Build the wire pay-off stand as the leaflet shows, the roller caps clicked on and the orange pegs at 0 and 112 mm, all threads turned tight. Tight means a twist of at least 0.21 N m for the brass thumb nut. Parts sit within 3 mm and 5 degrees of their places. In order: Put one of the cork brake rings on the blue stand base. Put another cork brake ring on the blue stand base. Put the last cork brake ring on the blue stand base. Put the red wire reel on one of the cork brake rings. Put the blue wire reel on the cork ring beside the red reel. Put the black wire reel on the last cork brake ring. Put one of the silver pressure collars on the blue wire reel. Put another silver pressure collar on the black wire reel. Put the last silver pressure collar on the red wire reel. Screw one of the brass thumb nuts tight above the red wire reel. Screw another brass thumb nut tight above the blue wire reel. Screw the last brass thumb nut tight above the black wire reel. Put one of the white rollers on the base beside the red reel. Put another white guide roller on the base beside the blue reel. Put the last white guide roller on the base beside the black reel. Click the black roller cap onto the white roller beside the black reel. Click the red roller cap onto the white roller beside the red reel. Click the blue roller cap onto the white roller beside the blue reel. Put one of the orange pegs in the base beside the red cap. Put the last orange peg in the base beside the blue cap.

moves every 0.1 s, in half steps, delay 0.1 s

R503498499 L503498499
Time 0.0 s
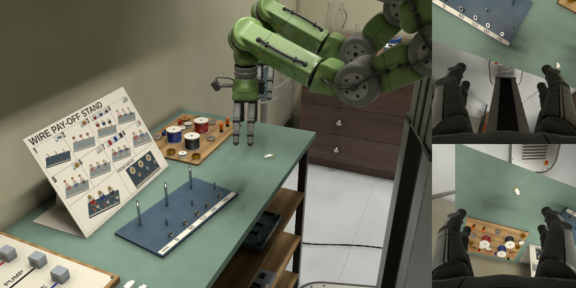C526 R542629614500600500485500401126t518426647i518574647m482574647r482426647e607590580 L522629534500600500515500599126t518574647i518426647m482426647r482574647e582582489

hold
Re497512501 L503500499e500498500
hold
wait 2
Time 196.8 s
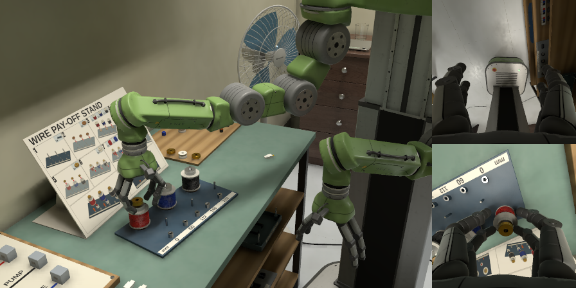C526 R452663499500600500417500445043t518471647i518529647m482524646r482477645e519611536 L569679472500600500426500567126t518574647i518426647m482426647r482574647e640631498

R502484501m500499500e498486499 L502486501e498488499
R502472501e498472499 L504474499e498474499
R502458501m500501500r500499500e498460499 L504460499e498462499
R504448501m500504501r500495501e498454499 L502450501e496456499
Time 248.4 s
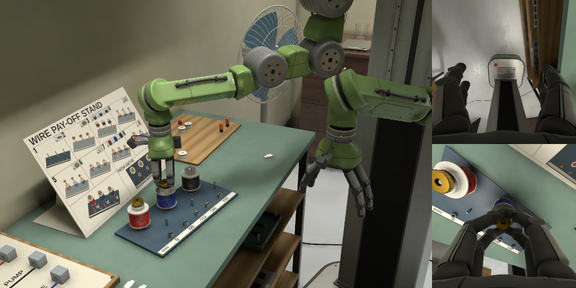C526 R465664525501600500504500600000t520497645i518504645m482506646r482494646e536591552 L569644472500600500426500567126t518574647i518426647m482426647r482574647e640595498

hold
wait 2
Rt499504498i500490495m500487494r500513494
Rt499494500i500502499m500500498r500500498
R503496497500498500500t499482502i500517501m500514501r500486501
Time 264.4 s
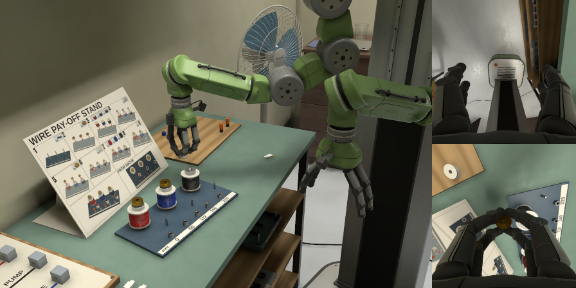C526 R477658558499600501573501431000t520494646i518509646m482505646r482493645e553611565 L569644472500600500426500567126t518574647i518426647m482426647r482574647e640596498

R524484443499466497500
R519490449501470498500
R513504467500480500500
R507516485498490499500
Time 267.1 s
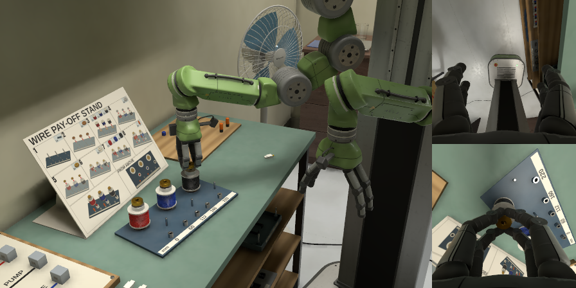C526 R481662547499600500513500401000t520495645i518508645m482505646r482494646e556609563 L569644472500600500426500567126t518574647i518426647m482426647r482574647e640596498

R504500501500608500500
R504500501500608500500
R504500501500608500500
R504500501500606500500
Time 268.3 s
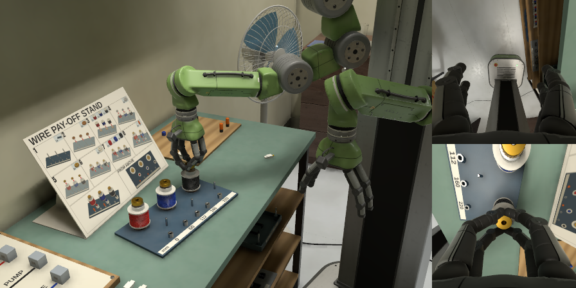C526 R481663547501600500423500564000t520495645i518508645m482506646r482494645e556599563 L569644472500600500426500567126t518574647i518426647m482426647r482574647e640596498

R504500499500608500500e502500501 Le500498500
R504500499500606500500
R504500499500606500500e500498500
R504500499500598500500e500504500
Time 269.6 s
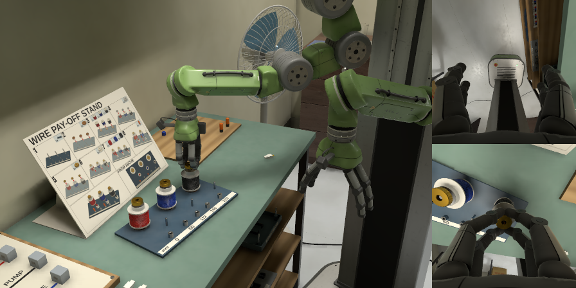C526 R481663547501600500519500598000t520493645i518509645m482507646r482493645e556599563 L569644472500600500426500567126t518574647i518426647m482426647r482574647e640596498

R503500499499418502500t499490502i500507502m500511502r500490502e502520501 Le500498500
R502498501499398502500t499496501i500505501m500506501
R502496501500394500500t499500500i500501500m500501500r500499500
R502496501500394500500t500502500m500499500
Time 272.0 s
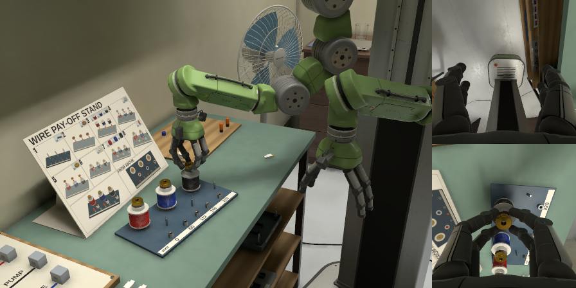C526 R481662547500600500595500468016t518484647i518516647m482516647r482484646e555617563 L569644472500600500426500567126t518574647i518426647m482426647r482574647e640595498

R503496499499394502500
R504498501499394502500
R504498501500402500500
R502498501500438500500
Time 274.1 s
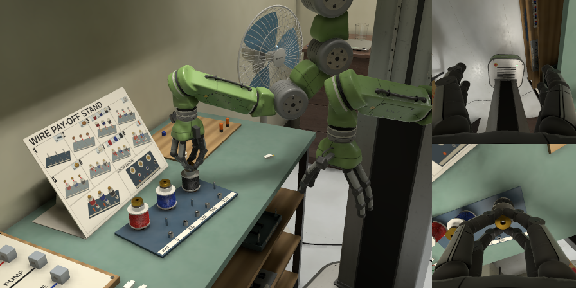C526 R481663547500600499580500560000t519491645i518505646m482505646r482492646e554620563 L569644472500600500426500567126t518574647i518426647m482426647r482574647e640595498

R503496499499580502500i500484492e502496501
R502496501501600503500
R502496501502604501500
R502496501500604500500
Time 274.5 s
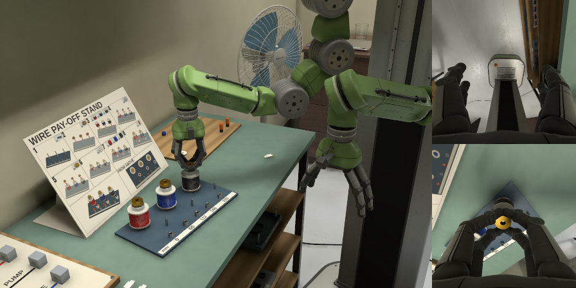C526 R481663547500600500600500504000t519492645i518504646m482505646r482493646e555618563 L569644472500600500426500567126t518574647i518426647m482426647r482574647e640595498

R502496501500604500500
R501496503500604500500
R501496503500602500500e502490501
R503496503500602500500
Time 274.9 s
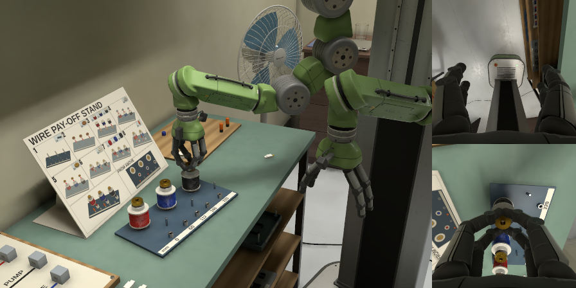C526 R481663547500600500574500433000t519492645i518504646m482505646r482493646e555615563 L569644472500600500426500567126t518574647i518426647m482426647r482574647e640595498

R503496503500604500500
R503498503500604500500
R505496504500604500500
R505496504501604498500
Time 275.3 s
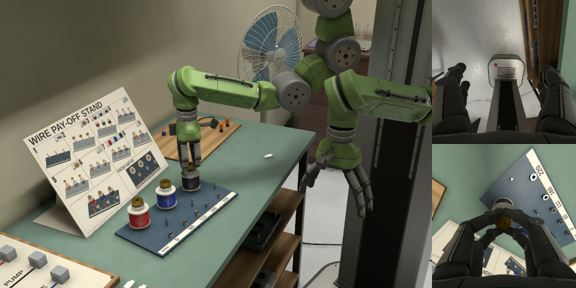C526 R481663547499600500516500401000t519492645i518504646m482505646r482493646e556613563 L569644472500600500426500567126t518574647i518426647m482426647r482574647e640595498

R505498504501602498500e498490499
R505496504502602501500
R506496502502604501500
R506498502500604500500
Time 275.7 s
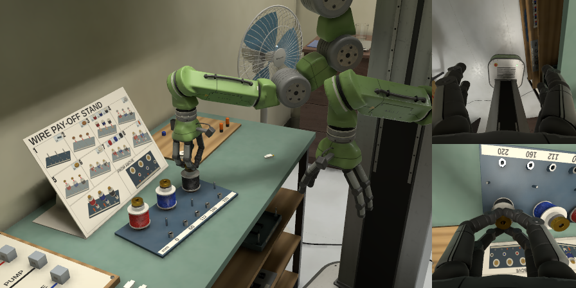C526 R481663547500600500442500418000t519492645i518504646m482506646r482494646e556610563 L569644472500600500426500567126t518574647i518426647m482426647r482574647e640595498

R508496503500602500500
R508496503500602500500
R508498503500604500500e500490500
R508496503500604500500e500492500
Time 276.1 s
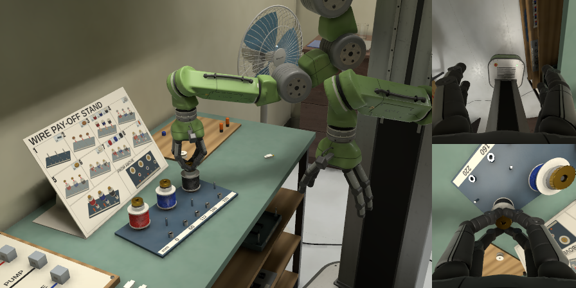C526 R481663547500600501402500482000t519492645i518504646m482506646r482494646e556607563 L569644472500600500426500567126t518574647i518426647m482426647r482574647e640595498

R506496500500602500500
R506498500500604500500
R506496500498604499500
R506496500500602500500
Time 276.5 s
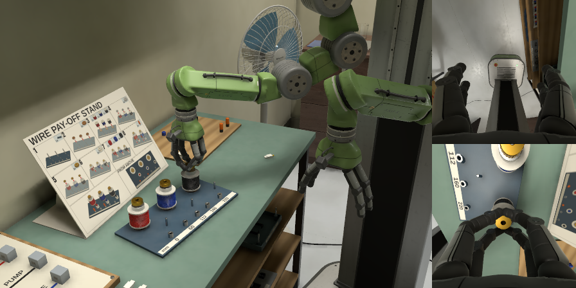C526 R481663548500600501417500556000t519492645i518504646m482506646r482494646e556604563 L569644472500600500426500567126t518574647i518426647m482426647r482574647e640595498

R506496500500602500500
R506496500500604500500
R506496500500596500500
R505496497500560500500
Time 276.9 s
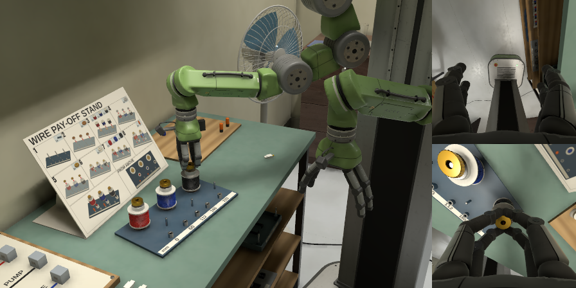C526 R481663548501600500480500598000t519492645i518504646m482505646r482494646e556600564 L569644472500600500426500567126t518574647i518426647m482426647r482574647e640595498

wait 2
Ri500484492m500484492
hold
Rt499504498i500491495m500491495r500509495
Rt499497501i500503499m500502499r500499499
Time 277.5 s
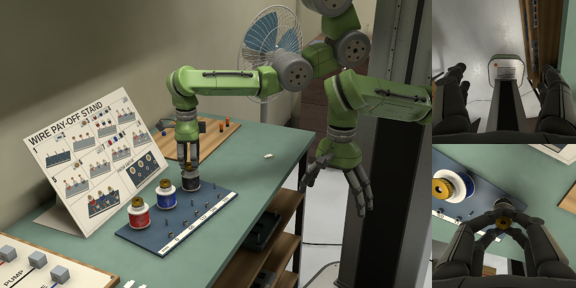C526 R481663548501600500507500600000t519492645i518504646m482505646r482494646e556599564 L569644472500600500426500567126t518574647i518426647m482426647r482574647e640595498

Rt499493502i500511501m500510501r500491501
R504496499500490500500t499492502i500512501m500511501r500490501
R504498499500456500500t499492501i500512501m500510501r500490501e500512500
R504500499500420500500t500497500i500508500
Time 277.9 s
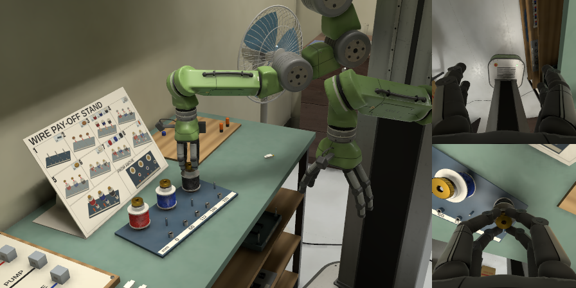C526 R481662547501600500500500600013t518485647i518514647m482514646r482486647e556600563 L569644472500600500426500567126t518574647i518426647m482426647r482574647e640596498

R502500501500400500500i500502500m500501500r500499500
R500498500500398500500t500501500i500498500m500499500
R502498501500398500500
R504498501500396500500r500501500e500520500 Le500498500
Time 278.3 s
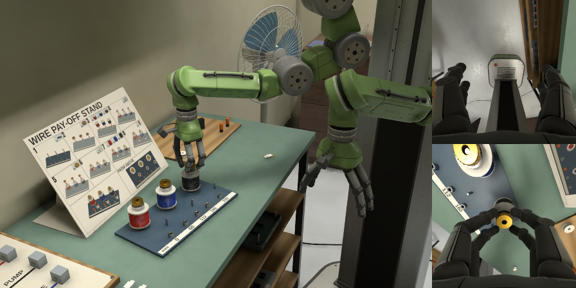C526 R481663547501600500434500575018t518483647i518517647m482517647r482483647e556603563 L569644472500600500426500567126t518574647i518426647m482426647r482574647e640596498

R504498501500396500500
R502498501498398499500
R502500501498398499500
R502500501500396500500
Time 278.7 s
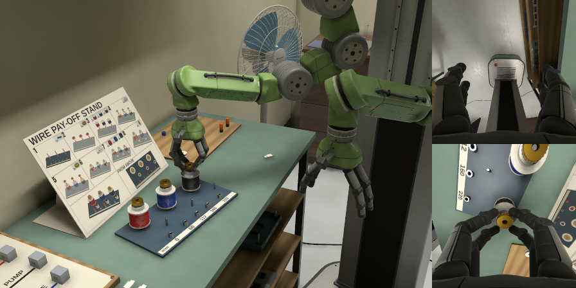C526 R481663547500600500400500507016t518484647i518516647m482516646r482484647e556606563 L569644472500600500426500567126t518574647i518426647m482426647r482574647e640596498

R502498501500396500500
R502498501500396500500
R502498501500398500500
R503498499500398500500e498520499 Le500498500
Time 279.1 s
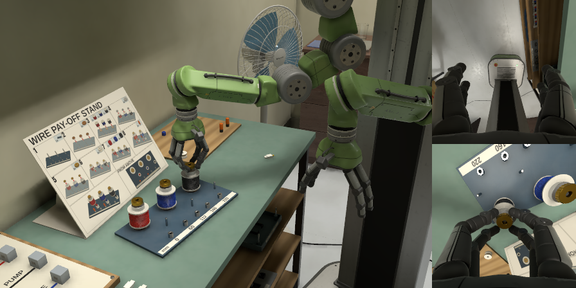C526 R481663548500600500424500435016t518484647i518516647m482516646r482484647e556609563 L569644472500600500426500567126t518574647i518426647m482426647r482574647e640596498

R502498501500396500500
R502498501500396500500
R502498501500398500500
R504498501500398500500
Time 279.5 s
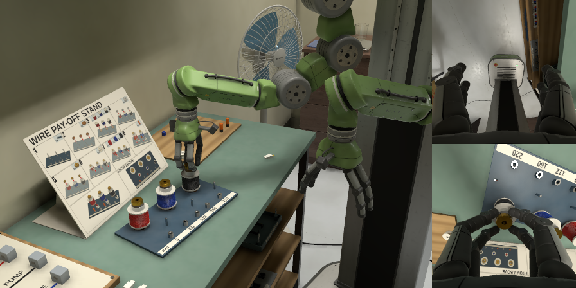C526 R481663547500600500481500402016t518484647i518516647m482516646r482484647e556612563 L569644472500600500426500567126t518574647i518426647m482426647r482574647e640595498

R503498499500396500500
R502498501500396500500
R502500501500396500500
R502498501500396500500
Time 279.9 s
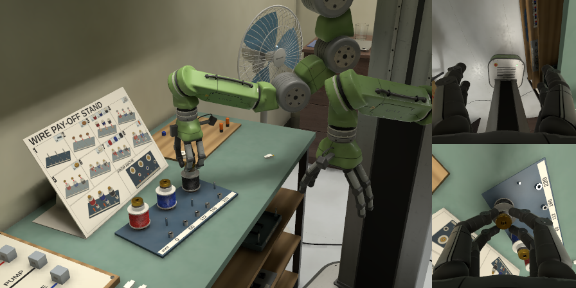C526 R481663547500600500555500417016t518484647i518516647m482516646r482484647e555614563 L569644472500600500426500567126t518574647i518426647m482426647r482574647e640595498

R502498501500398500500
R502498501499398502500e496518499 Le502500501
R504498499499396502500
R504498501500396500500
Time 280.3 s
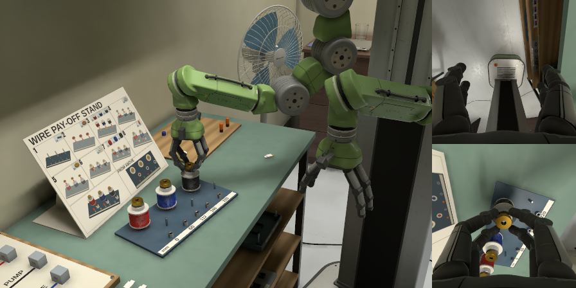C526 R481663547500600500598500479016t518484647i518516647m482516646r482484647e555617563 L569644472500600500426500567126t518574647i518426647m482426647r482574647e640595498

R502500501500398500500
R502498501500406500500
R502498501500440500500
R502498501500478500500
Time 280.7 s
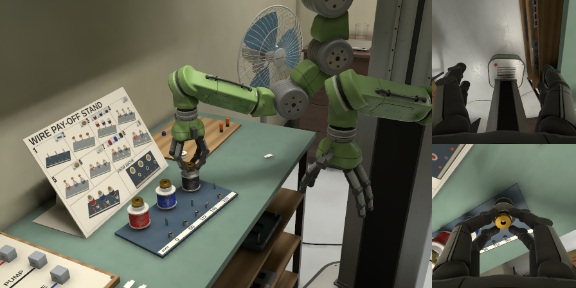C526 R481663548500600500583500556016t518484647i518516647m482516646r482484647e554620563 L569644472500600500426500567126t518574647i518426647m482426647r482574647e640595498

hold
hold
R503498499t500505500i500495500m500495500r500505500
hold
Rt500505500i500495500m500495500r500505500
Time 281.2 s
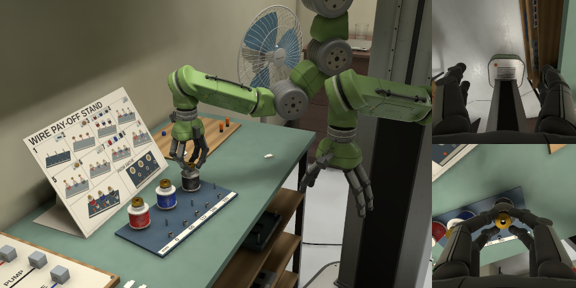C526 R481663547500600500580500560015t518485647i518515647m482515647r482485647e554620563 L569644472500600500426500567126t518574647i518426647m482426647r482574647e640595498

Rt500506500i500495500m500495500r500505500
Rt500506500i500495500m500495500r500505500
Rt500506500i500499500m500495500r500501500
Rt500506499m500494500
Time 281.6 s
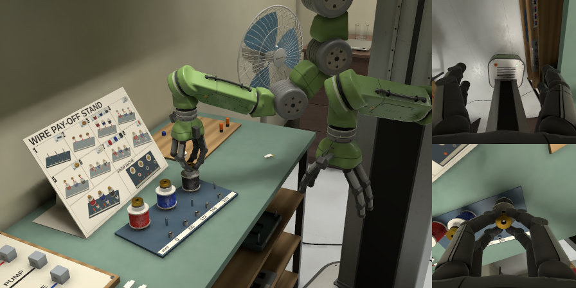C526 R481663547500600500580500560004t518490648i518510647m482510647r482490647e554620563 L569644472500600500426500567126t518574647i518426647m482426647r482574647e640595498

Rt500506497i500493497m500494497r500507497
Rt500510495i500486494m500488494r500514494
Rt500513493i500481491m500484491r500519491
R504498501500522500500
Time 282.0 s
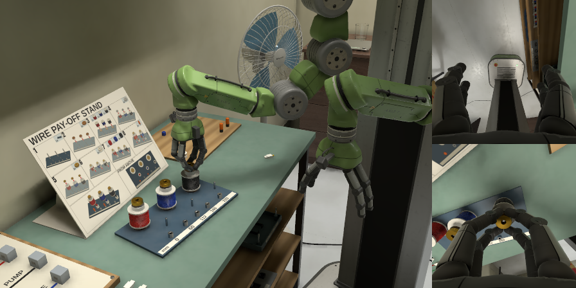C526 R481663547500600500580500560000t519492647i518508647m482506646r482491647e554620563 L569644472500600500426500567126t518574647i518426647m482426647r482574647e640595498

R504498501500564500500t499508496i500488495m500490495r500512495
R502496501500594500500
R500496500502602501500t498504498i500489495m500489495r500513494
R500496500502602501500t498506497i500488494m500488494r500514493
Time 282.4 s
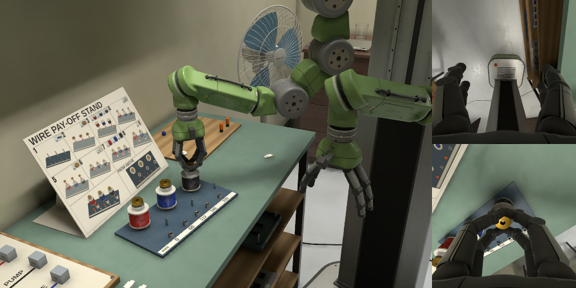C526 R481663547500600499599500513000t520498644i518505646m482505645r482493646e555618563 L569644472500600500426500567126t518574647i518426647m482426647r482574647e640595498

R502496501499604502500t498507497i500486493m500486493r500516493e502494501
R501496503499604502500
R501498503500604500500
R503498503500602500500t499508496r500516492
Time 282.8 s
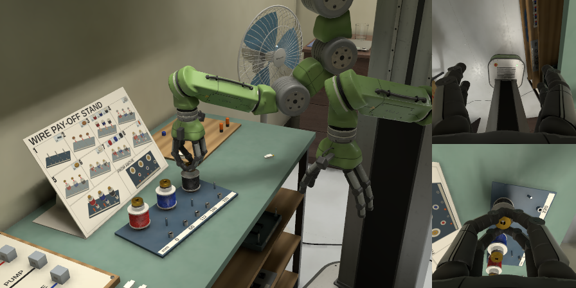C526 R481663547499600500580500440000t520498645i518505646m482506646r482494646e555616563 L569644472500600500426500567126t518574647i518426647m482426647r482574647e640596498

R503498503500604500500i500485492m500485493
R503498503501604498500
R503496503501604498500
R505498504500602500500
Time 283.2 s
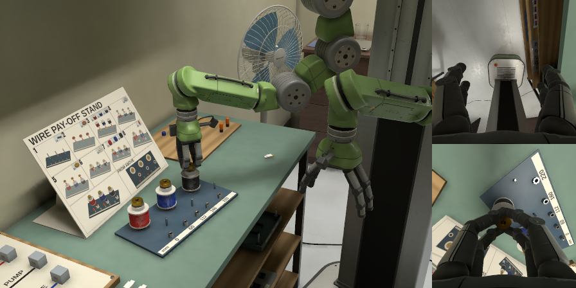C526 R481663547500600500525500403000t520499645i518505646m482506646r482494646e556613563 L569644472500600500426500567126t518574647i518426647m482426647r482574647e640596498

R505498504500602500500e502490501
R506498502500604500500
R506498502500604500500m500484492
R506498502500602500500
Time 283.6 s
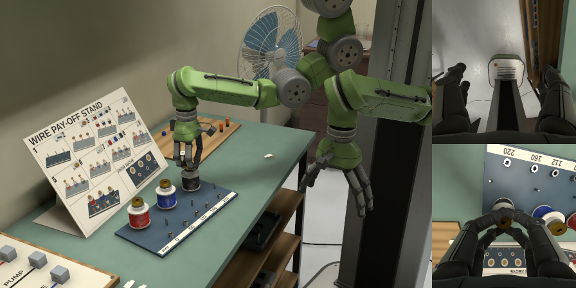C526 R481663547500600500450500413000t520499644i518506646m482506646r482494646e556611563 L569644472500600500426500567126t518574647i518426647m482426647r482574647e640595498

R506498502501602498500
R506498502501604498500e498490499
R506498502500604500500
R506498500500604500500t498506497
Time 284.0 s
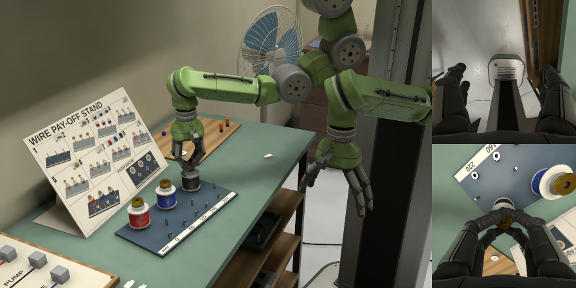C526 R481663547500600500402500482000t520499644i518506646m482506646r482494646e556607563 L569644472500600500426500567126t518574647i518426647m482426647r482574647e640596498

R506498500500604500500
R506498500500602500500
R506498500500602500500
R506498500500604500500
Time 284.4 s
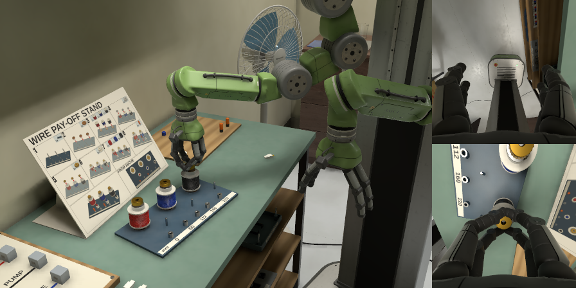C526 R481663547500600500412500547000t520499644i518506646m482506646r482494646e556604563 L569644472500600500426500567126t518574647i518426647m482426647r482574647e640596498

R506498500500604500500e502490501
R506498500500604500500
R504498499500602500500
R504498499500580500500
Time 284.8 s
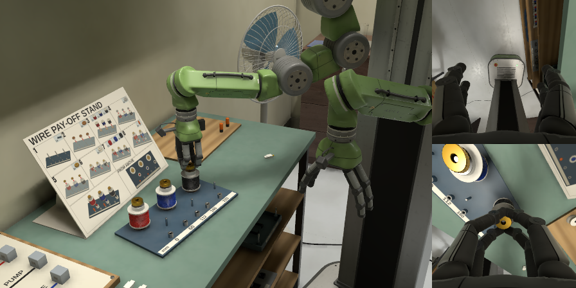C526 R481663548500600500471500596000t520499645i518506646m482506646r482494646e556601564 L569644472500600500426500567126t518574647i518426647m482426647r482574647e640596498

R504498499500540500500
hold
Rt498506498i500487494m500487494r500514494
Rt498504498i500489495m500489495r500511495
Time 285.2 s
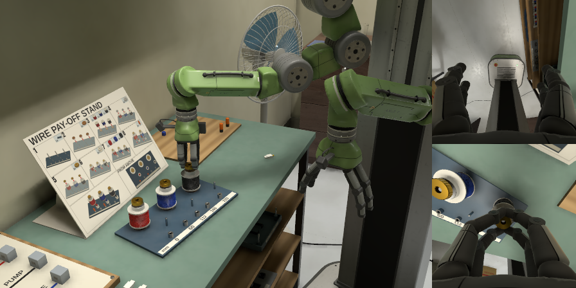C526 R481663548501600500507500600000t520498645i518505646m482506646r482494646e556600564 L569644472500600500426500567126t518574647i518426647m482426647r482574647e640596498

Rt498505498i500488495m500488495r500512495
Rt499504498i500489495m500489495r500512495
Rt499500499i500494497m500494497r500507496
R504498499500498500500t499492501i500503499m500503499r500497499
Rt499486502i500510500m500509500r500491500
R505498497500492500500t499485502i500511501m500510501r500490500
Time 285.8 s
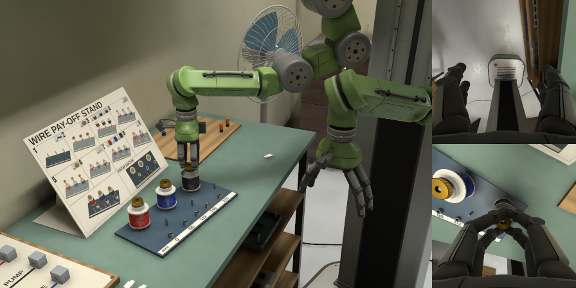C526 R481663548501600500506500600000t520498644i518506646m482507646r482493646e556600564 L569644472500600500426500567126t518574647i518426647m482426647r482574647e640596498

R505496497500458500500t498488501i500511501m500510501r500490500
R503498499500420500500t499495501i500508501m500504501r500495501
R502498501499400502500t499500500i500503500m500501500r500499500
R501498503499396502500t500502500i500499500m500499500e500522500 Le500498500
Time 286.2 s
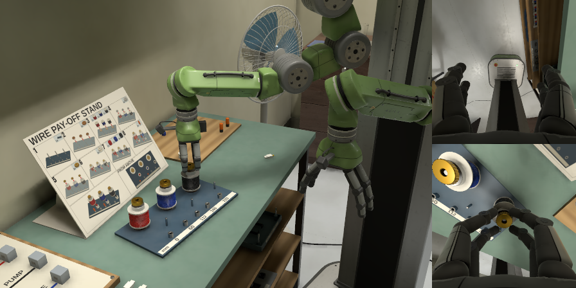C526 R481663547501600500476500597020t519482647i518518647m482517647r482483646e556601563 L569644472500600500426500567126t518574647i518426647m482426647r482574647e640596498

R501498503500398500500
R502498501500398500500r500501500
R503500499500396500500i500498500
R502498501500396500500i500499500
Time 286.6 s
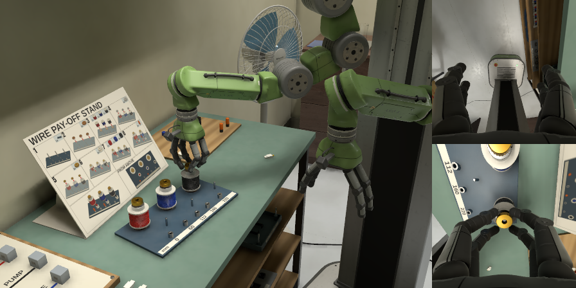C526 R481663547500600500415500552017t519484647i518517647m482516647r482483646e557604563 L569644472500600500426500567126t518574647i518426647m482426647r482574647e640595498

R502498501500396500500
R502498501500398500500
R502498501500398500500e496520499 Le498500499
R502498501500396500500
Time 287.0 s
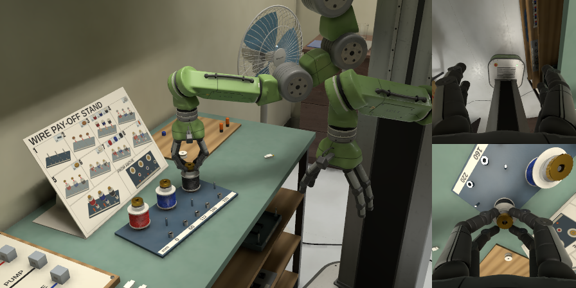C526 R481663547500600500403500478017t519484647i518516647m482516647r482484646e557607563 L569644472500600500426500567126t518574647i518426647m482426647r482574647e640595498

R502500501500396500500
R502498501500398500500
R502498501500398500500
R502498501500396500500
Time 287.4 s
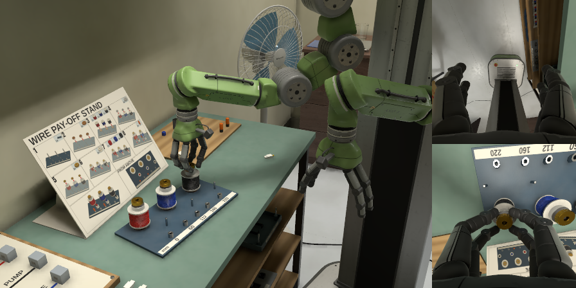C526 R481663547500600500454500411017t519484647i518516647m482516647r482484646e556611563 L569644472500600500426500567126t518574647i518426647m482426647r482574647e640595498

R502498501500396500500
R502498501500398500500
R502498501500398500500
R503498499500396500500
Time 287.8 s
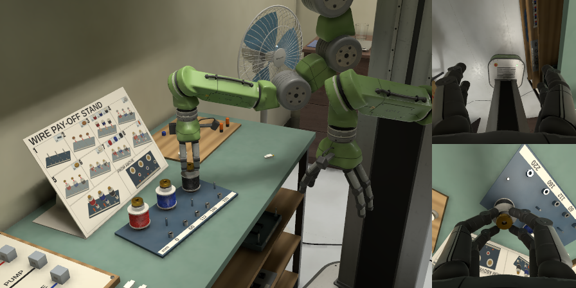C526 R481663547500600500529500404017t519484647i518516647m482516647r482484646e556614563 L569644472500600500426500567126t518574647i518426647m482426647r482574647e640595498

R504500499502396501500e498520499 Le498500499
R503498499500396500500
R502498501500398500500
R501498503500398500500
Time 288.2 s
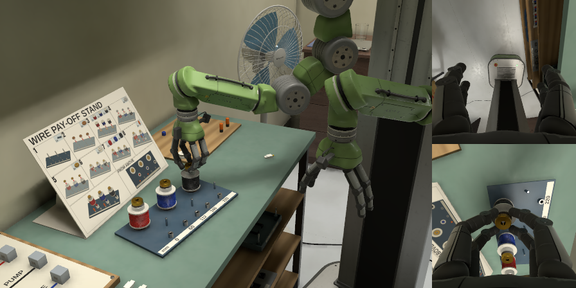C526 R481663547500600500583500444017t519484647i518516647m482516647r482484646e555616563 L569644472500600500426500567126t518574647i518426647m482426647r482574647e640595498

R504500501500396500500
R502498501500396500500
R503498499499396502500
R502498501499404502500
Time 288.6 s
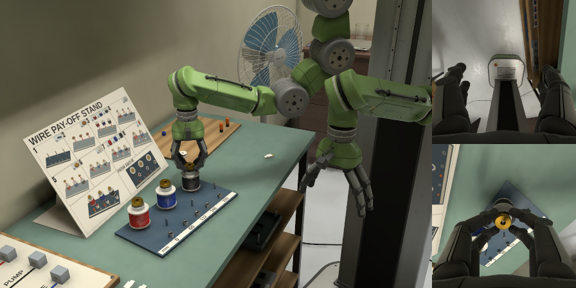C526 R481663547500600500598500518017t519484647i518516647m482516647r482484646e554619563 L569644472500600500426500567126t518574647i518426647m482426647r482574647e640595498

R504498501500440500500
R502498501
hold
R502498501500500500500
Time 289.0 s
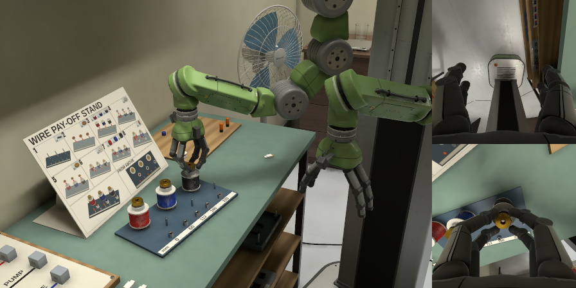C526 R481663547500600500580500560017t519484647i518516647m482516647r482484646e554620563 L569644472500600500426500567126t518574647i518426647m482426647r482574647e640595498

Rt500503500i500497500m500497500r500502500
Rt500505500i500495500m500495500r500505500
Rt500505500i500495500m500495500
Rt500505500i500495500m500495500r500505500
Rt500505500i500495500m500495500r500505500
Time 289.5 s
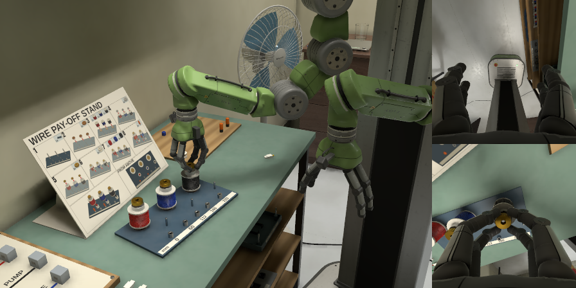C526 R481663547500600500580500560009t519488647i518512647m482512647r482487647e554620563 L569644472500600500426500567126t518574647i518426647m482426647r482574647e640595498

Rt500505500i500495500m500495500r500501500
Rt500506500i500499500m500494500r500499500
Rt500503498i500496498m500496498r500505498
Rt500507496i500490495m500490495r500512495
